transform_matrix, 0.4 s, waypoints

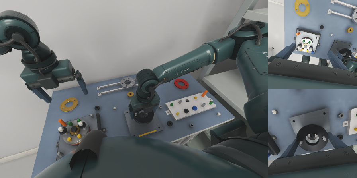R 328 -145 82, -1 0 -100, -1 -100 0, 100. L 401 124 239, 0 0 -100, 0 -100 0, 110. Base. Camera 104 -25 527, 64 -21 -74, -32 -95 0
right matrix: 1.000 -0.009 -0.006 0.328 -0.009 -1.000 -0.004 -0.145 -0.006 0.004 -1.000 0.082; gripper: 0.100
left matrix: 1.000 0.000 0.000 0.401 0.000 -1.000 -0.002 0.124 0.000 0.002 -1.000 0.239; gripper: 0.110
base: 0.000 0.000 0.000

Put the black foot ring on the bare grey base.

right matrix: 1.000 0.000 -0.005 0.327 0.000 -1.000 -0.002 -0.145 -0.005 0.002 -1.000 0.055; gripper: 0.090
left matrix: 1.000 0.000 0.002 0.401 0.000 -1.000 -0.003 0.124 0.002 0.003 -1.000 0.240
